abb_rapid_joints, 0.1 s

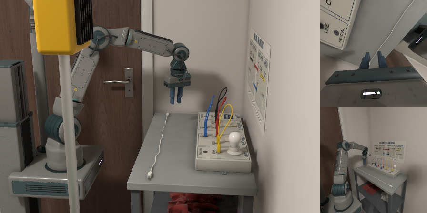R joints -52 22 -33 88 20 76 71, 495 256 981, -8 11 -99, -83 -56 1, 24. Torso joints 381. Base. Camera 595 -1491 1482, -9 95 -29, 100 10 0
MoveAbsJ [-51.5,22.5,-32.9,88.4,19.9,75.6,71.0], vmax, fine, tool0;
g_MoveTo 23.6;
Set_torso [381.2];
Set_base [0.0,0.0,0.0];

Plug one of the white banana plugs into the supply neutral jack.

MoveAbsJ [-50.7,22.6,-31.4,89.9,27.8,74.4,75.6], vmax, fine, tool0;
